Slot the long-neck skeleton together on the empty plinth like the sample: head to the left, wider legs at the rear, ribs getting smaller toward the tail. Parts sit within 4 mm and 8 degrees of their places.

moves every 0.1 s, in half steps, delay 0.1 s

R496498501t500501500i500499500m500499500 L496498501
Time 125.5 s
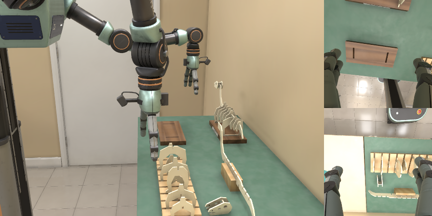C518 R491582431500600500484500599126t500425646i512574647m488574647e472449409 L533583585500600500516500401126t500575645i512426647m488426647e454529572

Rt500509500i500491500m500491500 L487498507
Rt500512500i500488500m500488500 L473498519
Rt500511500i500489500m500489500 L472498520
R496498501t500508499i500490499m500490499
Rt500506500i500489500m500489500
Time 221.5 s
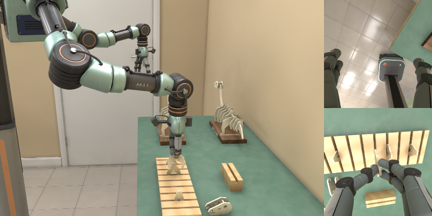C518 R511610477500599512493488599000t500494645i512508646m488509646e438533442 L471582673500600500549500413126t500575645i512426647m488426647e403533634

R498458622
R498468624
R498472624
R498472622
R498472624
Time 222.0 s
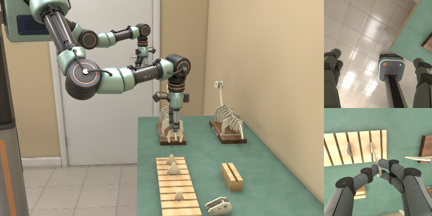C518 R511600509499599512494488599000t500494645i512508646m488509646e441547461 L472582673500600500549500413126t500575645i512426647m488426647e403533633

R497472623
R498474624
R500478623500500497500
R498484624
R497488626
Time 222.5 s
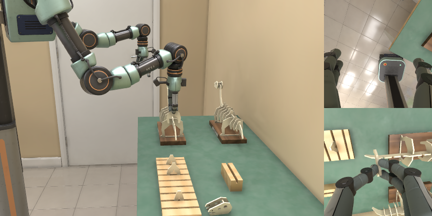C518 R511594543500599512494488599000t500494645i512508646m488509646e442556495 L472582673500600500549500413126t500575645i512426647m488426647e403533633

R498492622
R500496612
R499504595
R498520565
R498536537
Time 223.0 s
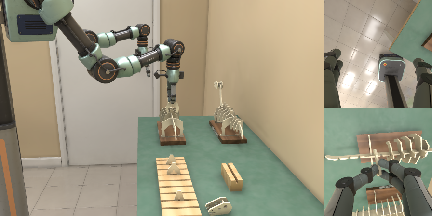C518 R511594573500599512493488599000t500494645i512508646m488509646e443550524 L471582674500600500549500413126t500575645i512426647m488426647e403533633

R497542514
R499536501
R499522496
hold
R499498499
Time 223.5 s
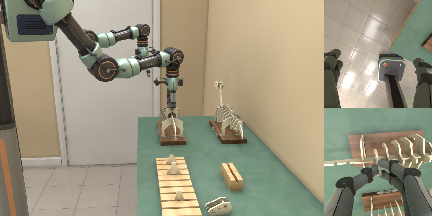C518 R510603576500599512493488599000t500494645i512508646m488509646e442549527 L471582673500600500549500413126t500575645i512426647m488426647e403533633

hold
R497500497
R497504494506500500500
R497510492513498501500
R497516492
R499520496504500499500
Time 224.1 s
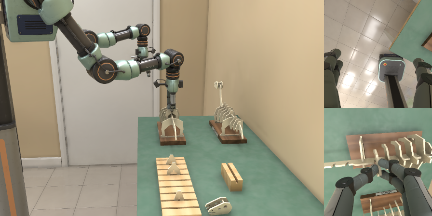C518 R510605575500598517493483598000t500494645i512508646m488509646e442550524 L471582673500600500549500413126t500575645i512426647m488426647e403533633

R499518499
R497514500
R499508499
R499504499
hold
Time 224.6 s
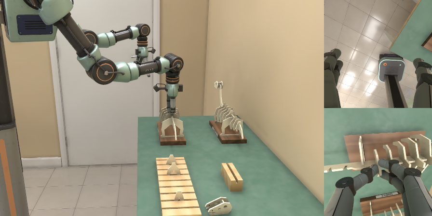C518 R510609575500598518493482598000t500494645i512508646m488509646e442551523 L471582673500600500549500413126t500575645i512426647m488426647e403533633

hold
Rt500515493i500487494m500488495
R499496499t500505498i500495498m500496498
R499494499t500499500i500501500m500501500
R499492499t500498500i500502500m500502500
R499484499t500497500i500503500m500503500
R499474499500506500500t500497500i500504500m500504500
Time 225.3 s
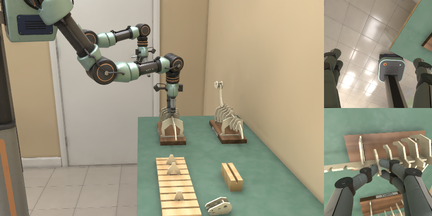C518 R510608575500598518493482598002t500491646i512510647m488511646e441551523 L472582673500600500549500413126t500575645i512426647m488426647e403533633

R499468499497536503500t500493500i500505500m500505500
R500470500493572507500m500503500
R509478503490598510500
R516486504490610510500
R518492504490612510500
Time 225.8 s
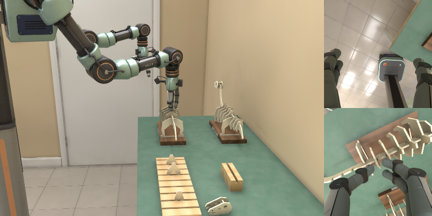C518 R511602575503599513538487592014t500484646i512515647m488515646e442550526 L471582673500600500549500413126t500575645i512426647m488426647e403533633

R517496503490614510500
R510498501490612510500
R503498500492602509500
R499504499496564504500
R499510499
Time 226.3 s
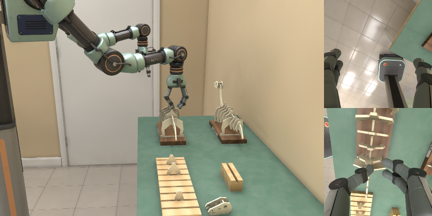C518 R515602576501600501598499518015t500484646i512515647m488515646e448543531 L472582673500600500549500413126t500575645i512426647m488426647e403533633

R497512497500504500500
R497510497
R497512497
R499512499t500499500
R499508499
